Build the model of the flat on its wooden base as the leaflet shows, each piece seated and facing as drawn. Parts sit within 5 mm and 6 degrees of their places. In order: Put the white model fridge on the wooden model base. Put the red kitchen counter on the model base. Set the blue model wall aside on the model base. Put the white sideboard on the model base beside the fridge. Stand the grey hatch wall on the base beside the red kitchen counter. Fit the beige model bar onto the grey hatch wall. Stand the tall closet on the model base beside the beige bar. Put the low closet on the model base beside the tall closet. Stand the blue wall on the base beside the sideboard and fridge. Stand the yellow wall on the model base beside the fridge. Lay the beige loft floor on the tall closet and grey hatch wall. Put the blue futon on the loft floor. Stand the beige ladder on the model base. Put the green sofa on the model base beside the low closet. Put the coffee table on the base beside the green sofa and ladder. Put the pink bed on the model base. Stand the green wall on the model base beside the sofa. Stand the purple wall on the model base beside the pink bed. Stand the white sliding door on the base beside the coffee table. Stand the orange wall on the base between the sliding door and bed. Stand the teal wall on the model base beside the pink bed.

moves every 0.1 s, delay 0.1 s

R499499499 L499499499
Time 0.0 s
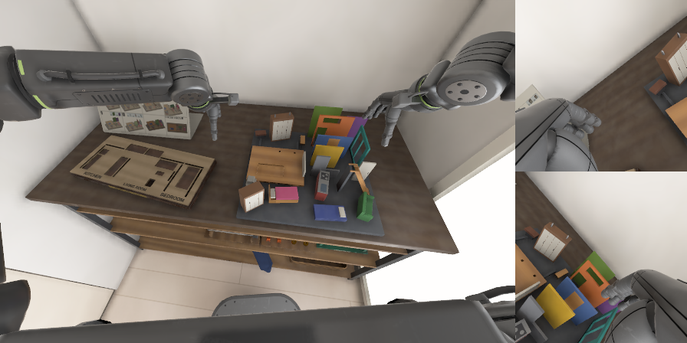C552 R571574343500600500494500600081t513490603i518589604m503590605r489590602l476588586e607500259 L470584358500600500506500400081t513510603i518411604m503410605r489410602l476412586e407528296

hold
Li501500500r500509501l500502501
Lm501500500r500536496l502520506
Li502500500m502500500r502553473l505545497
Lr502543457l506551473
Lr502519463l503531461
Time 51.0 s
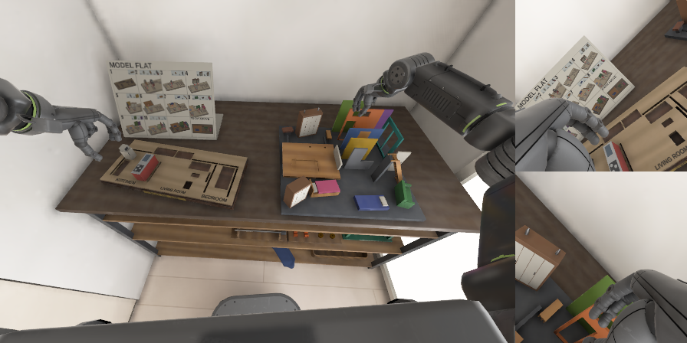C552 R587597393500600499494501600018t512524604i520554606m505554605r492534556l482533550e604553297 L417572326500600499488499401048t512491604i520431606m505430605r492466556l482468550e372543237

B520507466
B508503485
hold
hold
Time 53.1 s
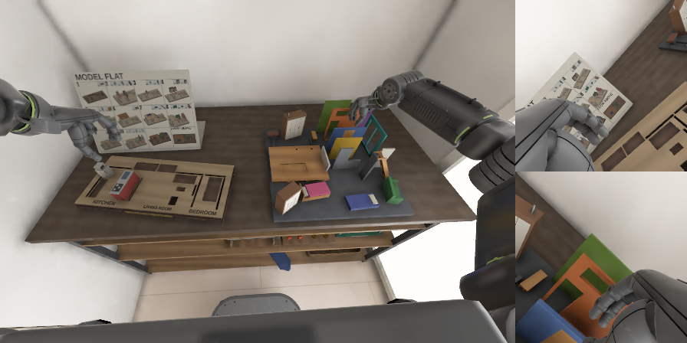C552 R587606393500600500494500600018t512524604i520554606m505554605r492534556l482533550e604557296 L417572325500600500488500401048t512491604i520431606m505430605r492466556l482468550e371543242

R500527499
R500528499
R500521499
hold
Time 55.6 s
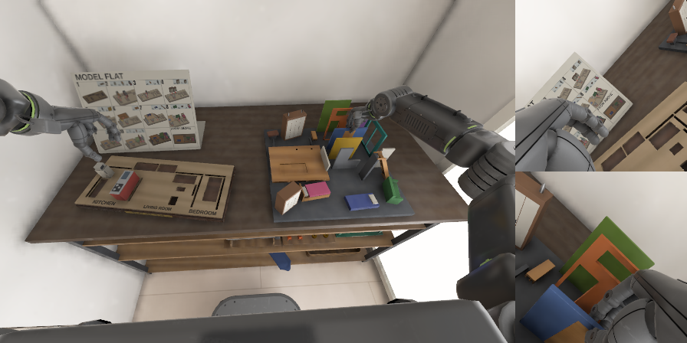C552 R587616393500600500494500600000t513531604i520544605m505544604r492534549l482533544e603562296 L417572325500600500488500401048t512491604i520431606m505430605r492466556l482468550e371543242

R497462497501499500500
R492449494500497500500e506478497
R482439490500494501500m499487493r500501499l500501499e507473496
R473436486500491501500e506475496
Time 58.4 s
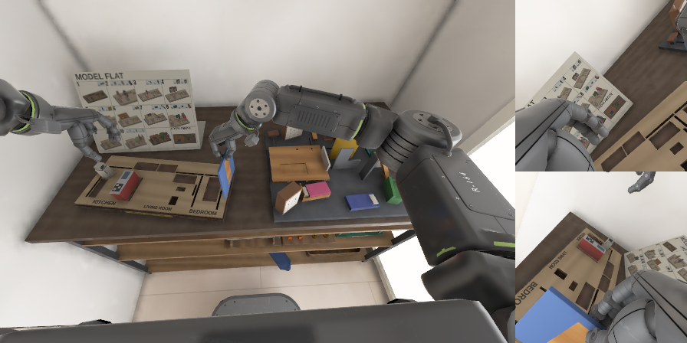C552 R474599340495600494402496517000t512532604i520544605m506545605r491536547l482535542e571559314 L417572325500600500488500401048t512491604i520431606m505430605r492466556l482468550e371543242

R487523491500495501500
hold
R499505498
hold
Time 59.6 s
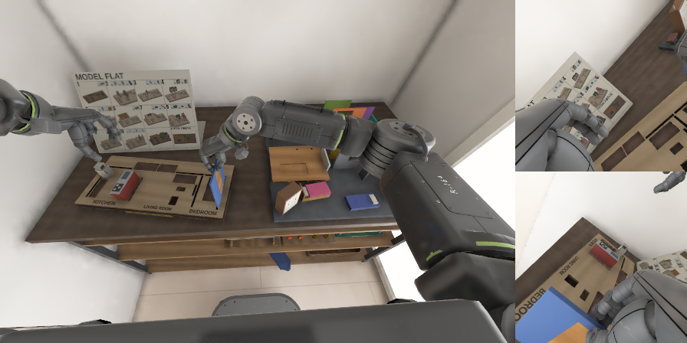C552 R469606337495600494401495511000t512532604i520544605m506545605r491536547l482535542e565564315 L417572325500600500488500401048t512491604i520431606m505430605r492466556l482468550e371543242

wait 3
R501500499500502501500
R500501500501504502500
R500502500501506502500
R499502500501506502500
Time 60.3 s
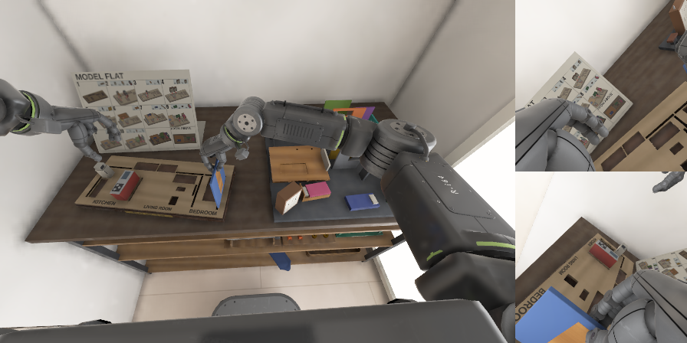C552 R469606337494600494401495512000t512532604i520544605m506545605r491536547l482535542e565564314 L417572325500600500488500401048t512491604i520431606m505430605r492466556l482468550e371543242

R500502500
hold
R501500500500501501500
hold
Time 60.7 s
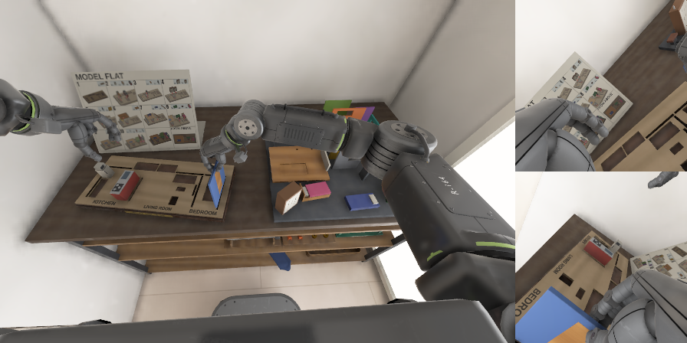C552 R469607337492600495402493517000t512532604i520544605m506545605r491536547l482535542e566565314 L417572325500600500488500401048t512491604i520431606m505430605r492466556l482468550e371543242

R501499499
Rt505529485m498485491
hold
R501500498
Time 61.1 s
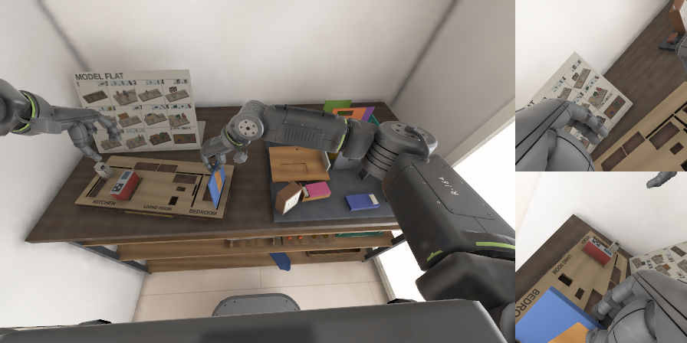C552 R469607337491599495402493517000t512532604i520544605m505545605r491536547l482535542e566565314 L417572325500600500488500401048t512491604i520431606m505430605r492466556l482468550e371543242

R501501498
R501502498
R501504499
R501505499
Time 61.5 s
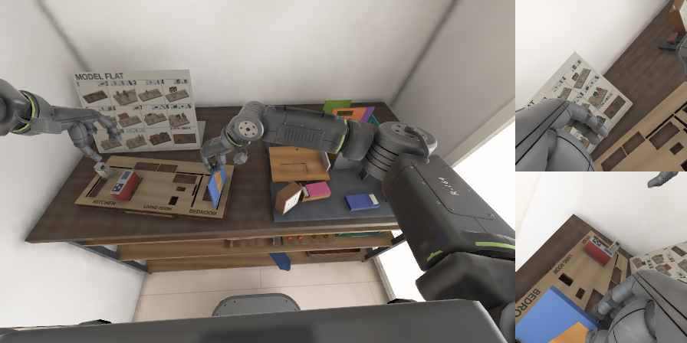C552 R469607337491599495402493517000t512532604i520544605m504545605r491536547l482535542e566565314 L417572325500600500488500401048t512491604i520431606m505430605r492466556l482468550e371543242

R501506500501501500500
R501505500
R501504500502500500500
R501505496505500500500
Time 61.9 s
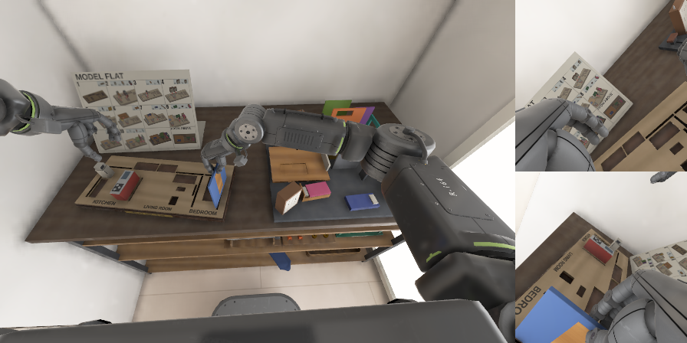C552 R468609337492600495402492518000t512532604i520544605m504545605r491536547l482535542e566566314 L417572325500600500488500401048t512491604i520431606m505430605r492466556l482468550e371543242

R501507493507500500500
R501509492506500500500
R500511493
hold
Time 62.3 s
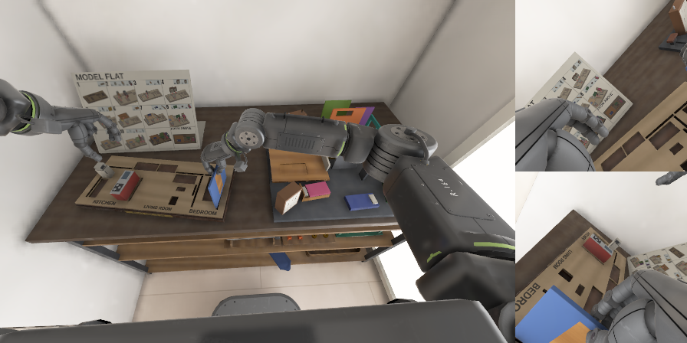C552 R468610337491600502402491518000t512532604i520544605m504545605r491536547l482535542e567566314 L417572325500600500488500401048t512491604i520431606m505430605r492466556l482468550e371543242

Ri495483491m500486492
hold
R501503498
hold
hold
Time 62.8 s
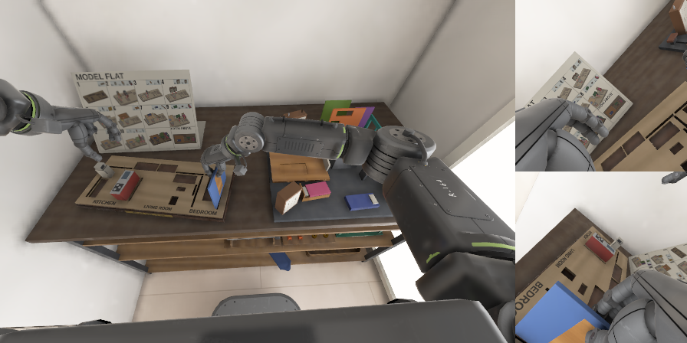C552 R468612336491600502402491517000t512532604i521544605m505544604r491536547l482535542e567567314 L417572325500600500488500401048t512491604i520431606m505430605r492466556l482468550e371543242

R501497498
R501491498e500491502
R501490498e500491502
R501491499e498493502
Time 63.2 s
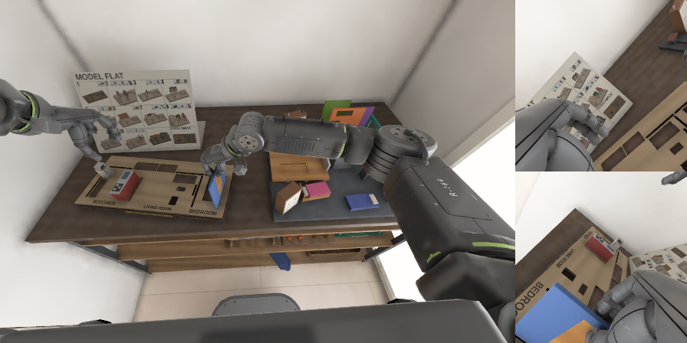C552 R468611336492600502402492517000t512532604i521543605m505545605r491536547l482535542e567567314 L417572325500600499488500401048t512491604i520431606m505430605r492466556l482468550e371543242

hold
hold
hold
hold
R501498502498499500500
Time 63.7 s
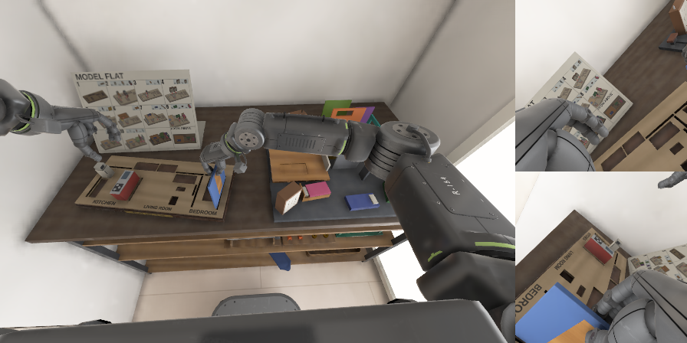C552 R468609336492600502402492517000t512532604i521543605m505545605r491536547l482535542e567565314 L417572325500600500488500401048t512491604i520431606m505430605r492466556l482468550e371543242

R501498504495499500500
R501500504
R501503502
R501505501
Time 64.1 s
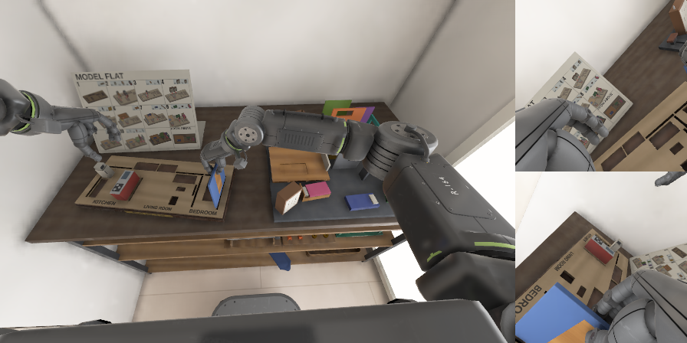C552 R468609337492600498402492517000t512532604i521543605m505545605r491536547l482535542e566565314 L417572325500600500488500401048t512491604i520431606m505430605r492466556l482468550e371543242

R501505500
R502505500
R502503500501500500500
hold
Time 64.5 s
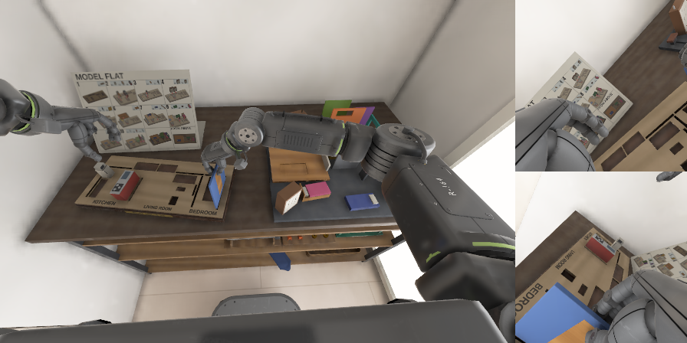C552 R468611337492600497402492517000t512532604i521543605m505545605r491536547l482535542e566566314 L417572325500600500488500401048t512491604i520431606m505430605r492466556l482468550e371543242

hold
R501500499
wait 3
R500503496504500500500
R500506492507500500500
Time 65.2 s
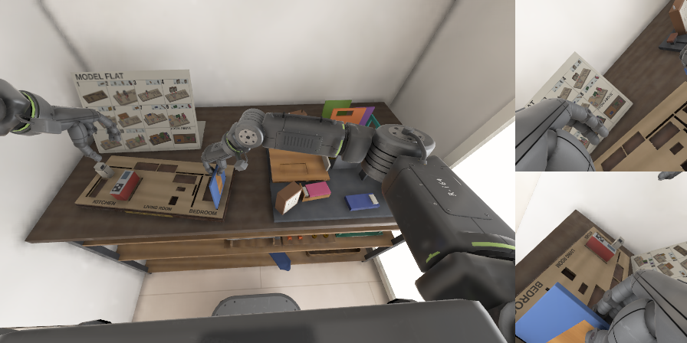C552 R469612337492600498402492517000t512532604i521543605m505545605r491536547l482535542e566566314 L417572325500600500488500401048t512491604i520431606m505430605r492466556l482468550e371543242

R500508492
R501507494504500500500
R501505496
hold
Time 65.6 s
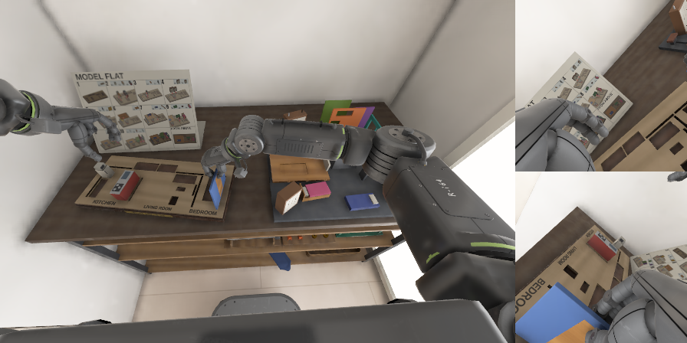C552 R468614336492600504402492516000t512532604i521543605m505545605r491536547l482535542e567567314 L417572325500600500488500401048t512491604i520431606m505430605r492466556l482468550e371543242

hold
hold
Rt503523490i496487494m499490494
Rt501508497i498496498m500496498
Rt500499500i499501500m501500500
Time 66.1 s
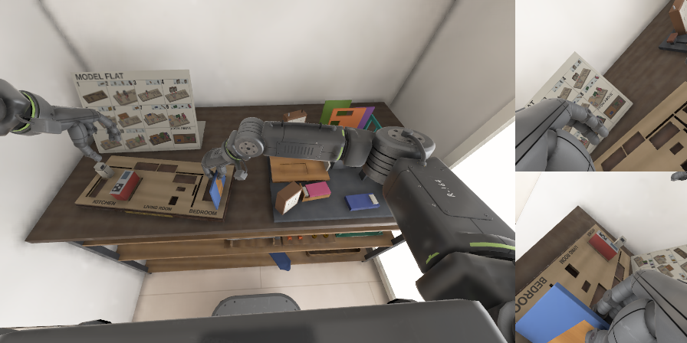C552 R468615336492600504402492516000t512531604i522543605m504545605r491536547l482535542e567568313 L417572325500600500488500401048t512491604i520431606m505430605r492466556l482468550e371543242

Ri499502500m502501500
Rt500499500i500502500m500502500
Rt500499500i500502500m500503500
Rt500495500i500507500m500506500r500499501l500499501
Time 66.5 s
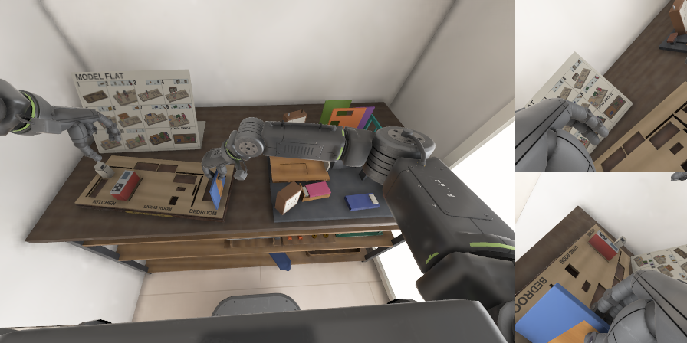C552 R468615336492600504402492516005t512529604i521546605m505547605r491536547l482535542e567568313 L417572325500600500488500401048t512491604i520431606m505430605r492466556l482468550e371543242

Ri500507500m500506500l501498502
Rt501497500i499506500r500498505l500499503
Rm501502500r500499503l501498504
R501498499r500499506l500499505
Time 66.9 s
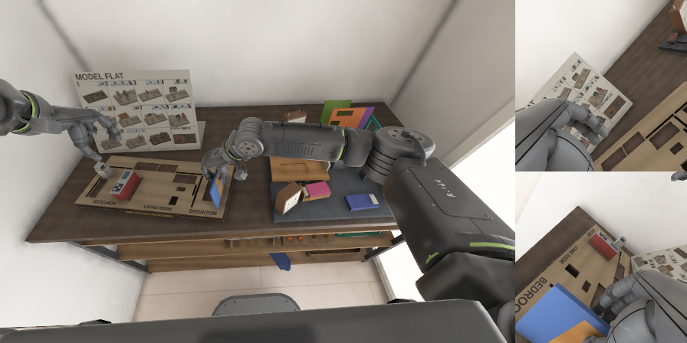C552 R468615335492600504402492516015t512525604i521553605m505553605r491535549l482534544e567568313 L417572325500600500488500401048t512491604i520431606m505430605r492466556l482468550e371543242

R501491499
R502483500500501500500
R509472503500505500500r500500502l501500501
R518466508499511500500t500497500i500503500m500504500l501500501
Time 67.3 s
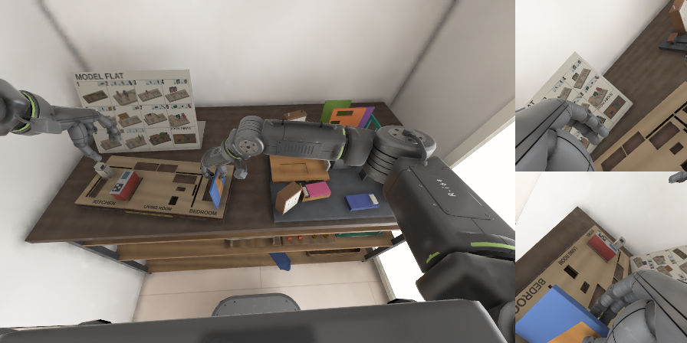C552 R468612336492600504402492517016t513525604i520554605m506553605r491534555l482533549e568566314 L417572325500600500488500401048t512491604i520431606m505430605r492466556l482468550e371543242

R527465512498517501500t500491500i500509500m500509500e523479498
R534470516498522501500t500486500i500514500m500514500
R538479517497524501500t500483500i500517500m500517500
R539488518497525500500t500482500i500517500m500518500
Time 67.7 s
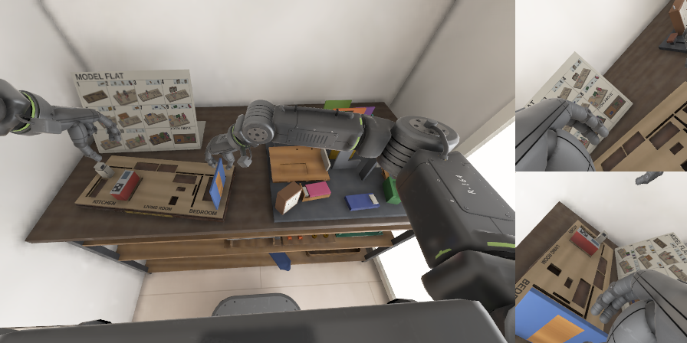C552 R475603339492600504405491531033t513517604i520562605m506562605r491534556l482533550e573561313 L417572325500600500488500401048t512491604i520431606m505430605r492466556l482468550e371543242

R539495518497526500500t500482500i500517500m500518500
R539499519497526501500t500484499i500515499m500516500
R539501519498526501500
R539501519498526501500t500495499i500504499
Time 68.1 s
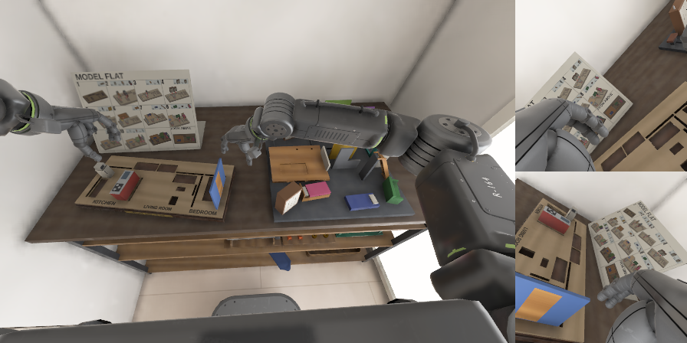C552 R486600345493600503417492556078t513494604i520585605m506585606r491534556l482533550e582559310 L417572325500600500488500401048t512491604i520431606m505430605r492466556l482468550e371543242

R539502518498526501500
R540502518498526501500
R540502518498525502500e518499490
R540502519499525502500
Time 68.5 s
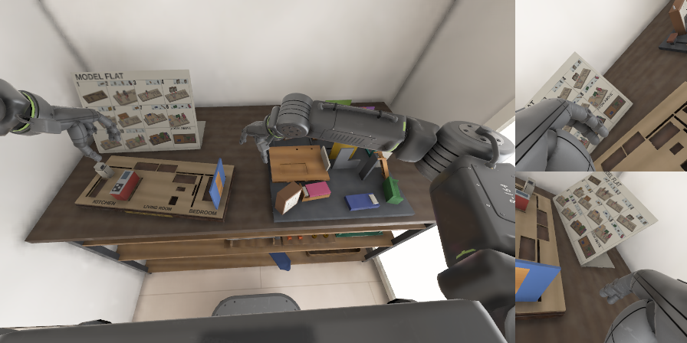C552 R498601351492600502436493576081t513489603i520589604m506589605r491534556l482533550e588560307 L417572325500600500488500401048t512491604i520431606m505430605r492466556l482468550e371543242

R539502519499525502500
R539502518499526502500
R539502518498526502500
R539502518499526502500
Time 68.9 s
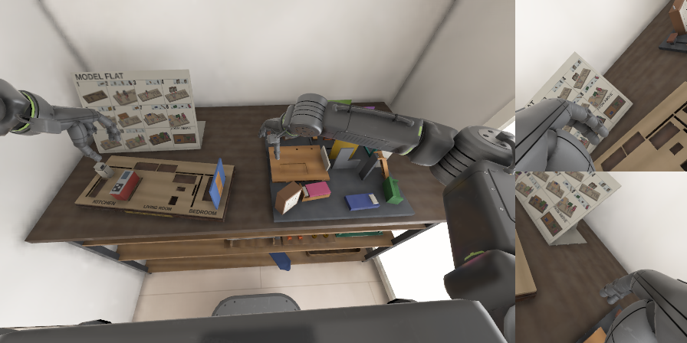C552 R510601357490599503459493591081t513489603i520589604m506589605r491534556l482533550e594560304 L417572325500600500488500401048t512491604i520431606m505430605r492466556l482468550e371543242

R540502518499526502500
R539502518499526502500
R539502518499526502500
R539502518499525502500e507498495
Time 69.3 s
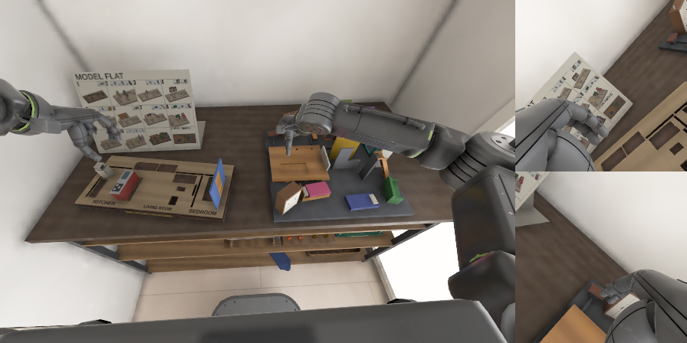C552 R522602363489599504486494599081t513489603i520589604m506589605r491534556l482533550e597561301 L417572325500600500488500401048t512491604i520431606m505430605r492466556l482468550e371543242

R539502518499525502500
R539502518500526502500
R539502518500526502500e503497498
R539502518500526502500e502491500
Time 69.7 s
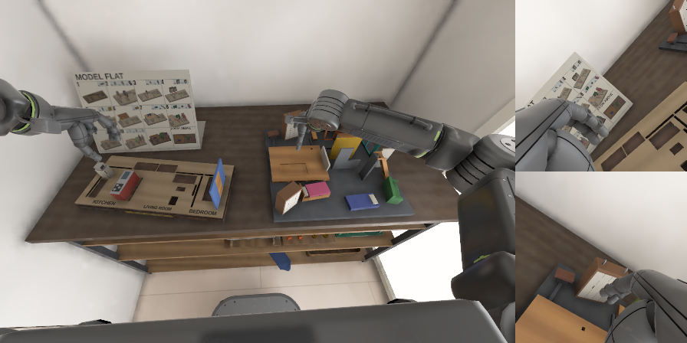C552 R534603369488599506513496599081t513489603i520589604m506589605r491534556l482533550e599561300 L417572325500600500488500401048t512491604i520431606m505430605r492466556l482468550e371543242

R539502518500526502500e502483501
R539502518500526502500e501480502
R539501518501526502500e498478504
R539501518501526502500e497478504
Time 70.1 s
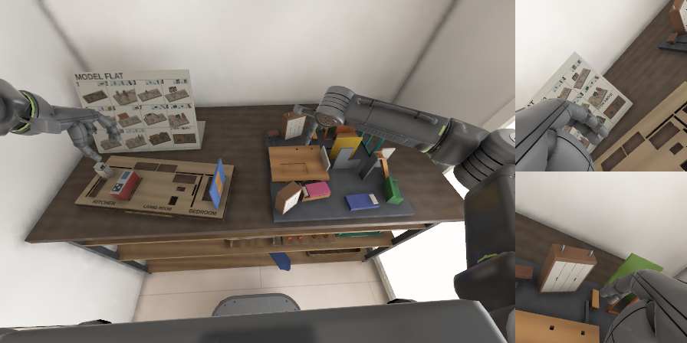C552 R545604375487599509540497592081t513489603i520589604m506589605r491534556l482533550e600557300 L417572325500600500488500401048t512491604i520431606m505430605r492466556l482468550e371543242

R539501518501526502500e495478505
R539501518501526502500e494484506
R539501518502525502500e491485507 Le500499501
R539502518502526502500e489484507
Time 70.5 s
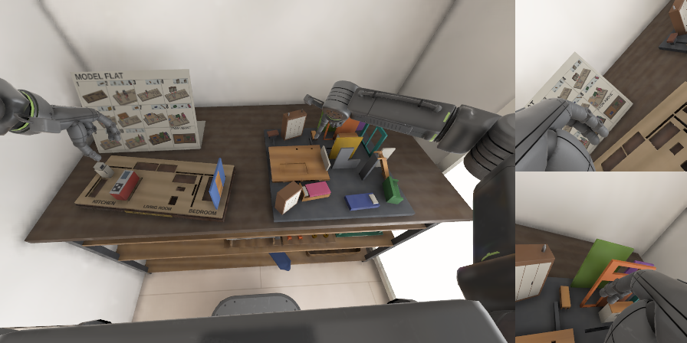C552 R557605381488598513563498577081t513489603i520589604m506589605r491534556l482533550e599551301 L417572325500600500488500401048t512491604i520431606m505430605r492466556l482468550e371543242

R539502518502526502500e486486510
R538501518502526501500e483487511
R538501518502526501500e482492511
R538502517502525501500e481497512
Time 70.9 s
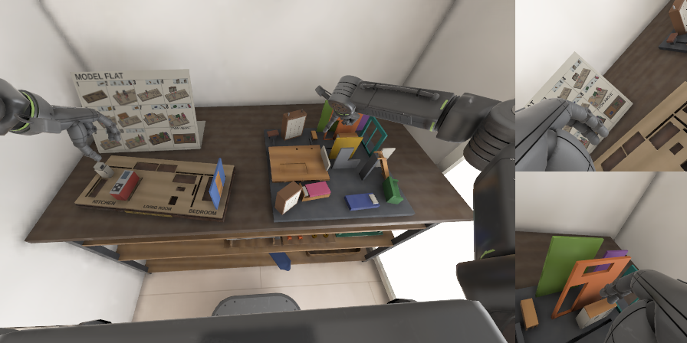C552 R569606387489598518582498557081t513489603i520589604m506589605r491534556l482533550e596546303 L417572325500600500488500401048t512491604i520431606m505430605r492466556l482468550e371543242

R539504518503526501500
R538509518503526501500
R537520518503525501500
R535530516502524501500
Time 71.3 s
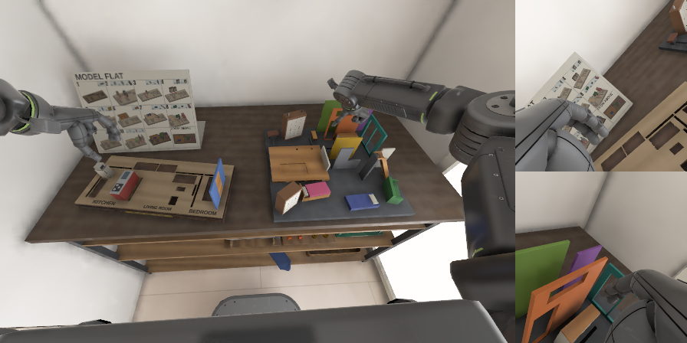C552 R581607393493597522595499532081t513489603i520589604m506589605r491534556l482533550e590547307 L417572325500600500488500401048t512491604i520431606m505430605r492466556l482468550e371543242

R528536512502519501500
R520536507502513500500
R511527503501508500500
hold
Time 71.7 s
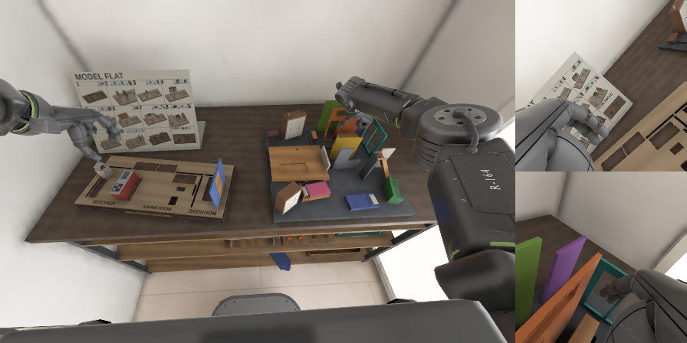C552 R591616398497597525599500511081t513489603i520589604m506589605r491534556l482533550e581555311 L417572325500600500488500401048t512491604i520431606m505430605r492466556l482468550e371543241

hold
hold
hold
hold
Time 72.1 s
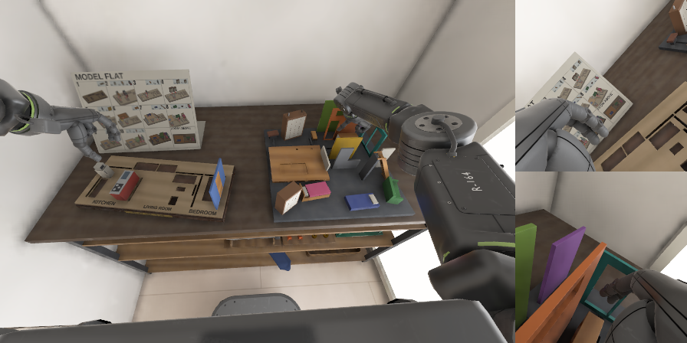C552 R592620399498597526600500507081t513489603i520589604m506589605r491534556l482533550e577559312 L417572325500600500488500401048t512491604i520431606m505430605r492466556l482468550e371543241

R500500498
hold
R500505498
R500513498
R500521498
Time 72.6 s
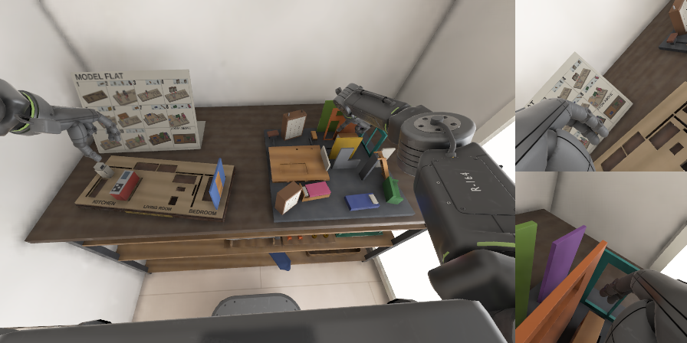C552 R592621399498597526600500507081t513489603i520589604m506589605r491534556l482533550e577559312 L417572325500600500488500401048t512491604i520431606m505430605r492466556l482468550e371543242

R500525498500501500500
R500521498
R500514497
hold
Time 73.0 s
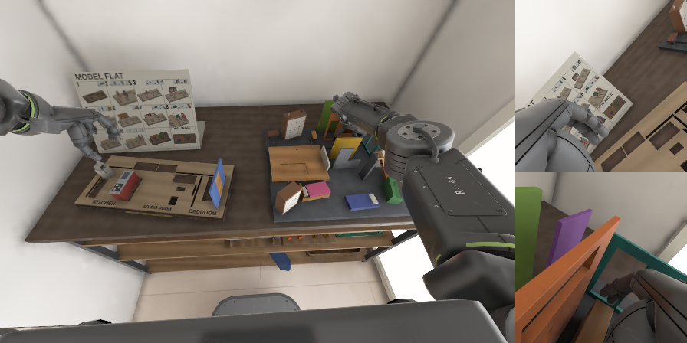C552 R592628399499597525600500507081t513489603i520589604m506589605r491534556l482533550e573564312 L417572325500600500488500401048t512491604i520431606m505430605r492466556l482468550e371543241

hold
Rt500505501i500493501m500495500
hold
Rt500505501i500494500m500495500
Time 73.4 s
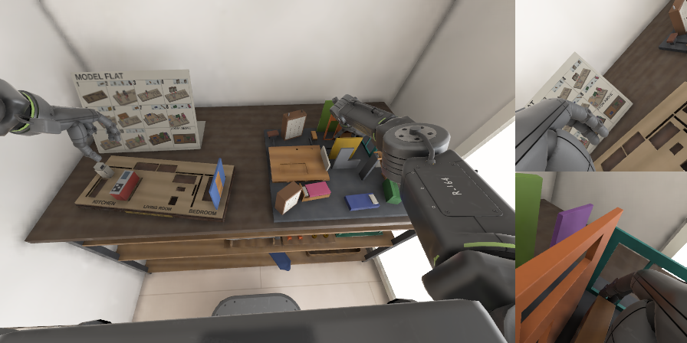C552 R592630398499597525600500506081t513492604i520584605m506587605r491534556l482533550e573565312 L417572325500600500488500401048t512491604i520431606m505430605r492466556l482468550e371543242

Rt500506500i500496500m500495500
Rt500501500i499500500m500495500
Ri500501500m500495500
Rt500505501i500497501m500499500
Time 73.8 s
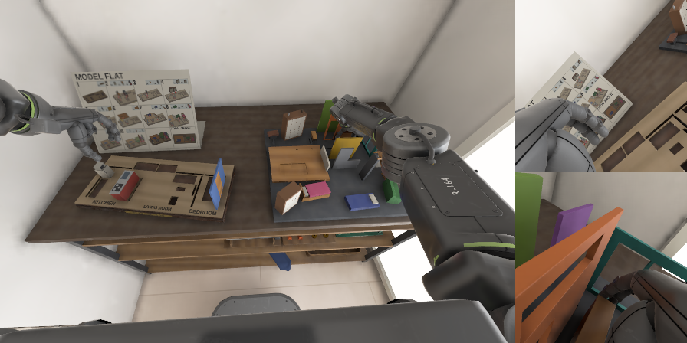C552 R592630398499597525600500506075t513495604i520582605m506582605r491534556l482533550e573565312 L417572325500600500488500401048t512491604i520431606m505430605r492466556l482468550e371543241

Rt500514502i500493501m500497500r500500498l500500499
Rt500521502i499490501m500494500l500500498
Rt501522501i499489501m500491500r500500497l501500498
Rl501500498
Rm499490500r500500498l501500498
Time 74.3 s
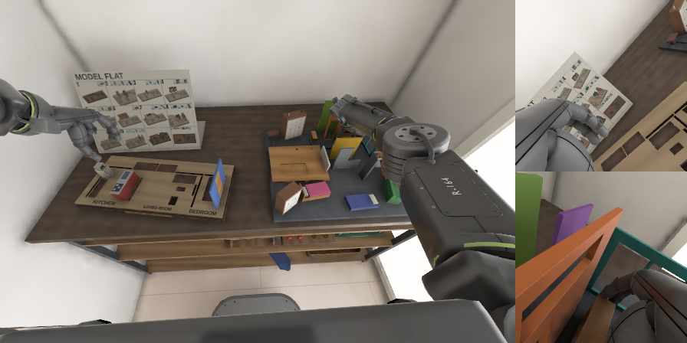C552 R592630398499597525600500506071t512498605i520581605m506582605r491534553l482533548e573565312 L417572325500600500488500401048t512491604i520431606m505430605r492466556l482468550e371543241

Rr500500498l500500498
Rt501519501r500500498l500500498
hold
Rm500490500r500500498l500501498
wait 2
Rr500501498l500501499
R499499498
hold
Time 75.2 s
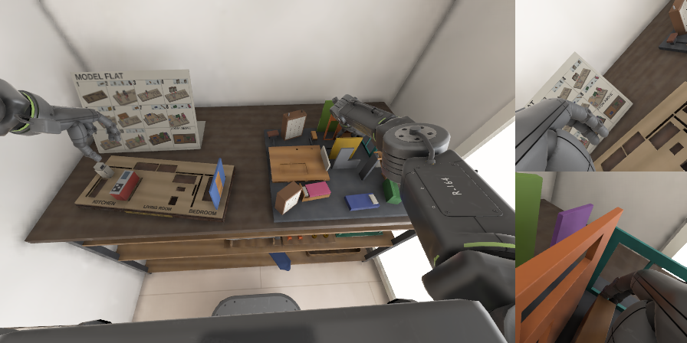C552 R592630398499597525600500506071t513498605i520581605m505581605r492534548l482534543e573565312 L417572325500600500488500401048t512491604i520431606m505430605r492466556l482468550e371543241

hold
hold
hold
R500490498
R500480497
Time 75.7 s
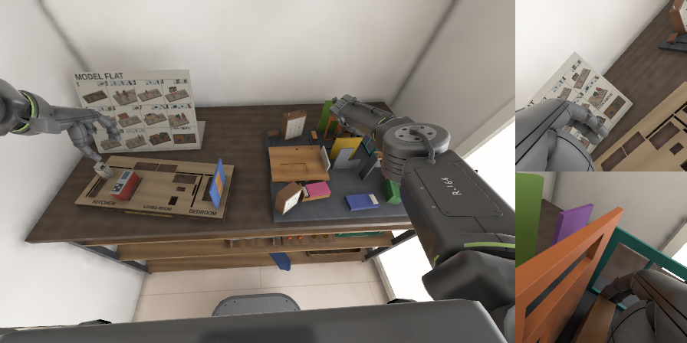C552 R592630398499597525600500506071t513498605i520581605m505581605r492534548l482534543e573565312 L417572325500600500488500401048t512491604i520431606m505430605r492466556l482468550e371543241

R497465496501499500500
R493454492500496500500e528466495
R483445487500492500500e534457490
R474442480500487500500e534448487
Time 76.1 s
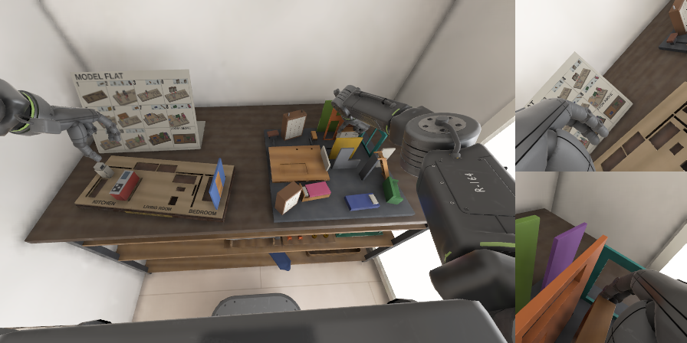C552 R589617397498597526600499510071t513498605i520581605m505581605r492534548l482534543e581555311 L417572325500600499488500401048t512491604i520431606m505430605r492466556l482468550e371543241

R466442475500484500500e530444484
R463445471499482500500e525447483
R458452468499480501500e522456482
R454461466499478501500e516460483
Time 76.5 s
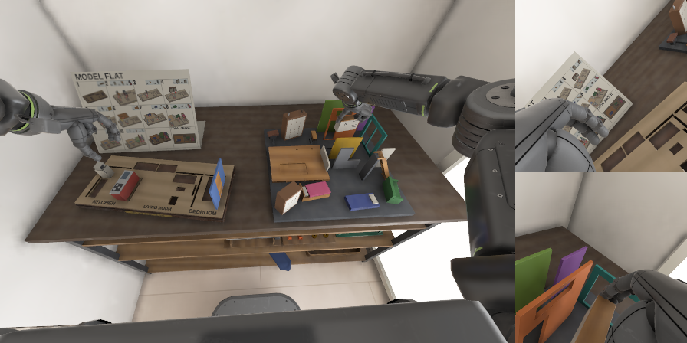C552 R580602391495596526597499525071t513498605i520581605m505581605r492534548l482534543e589542307 L417572325500600499488499401048t512491604i520431606m505430605r492466556l482468550e371543242

R450474464499476501500e512468485
R448486463499475500500e509477488
R446498463498475500500e506487492
R446506463499475500500t500519501i500488501r500501499l500501500e503494496
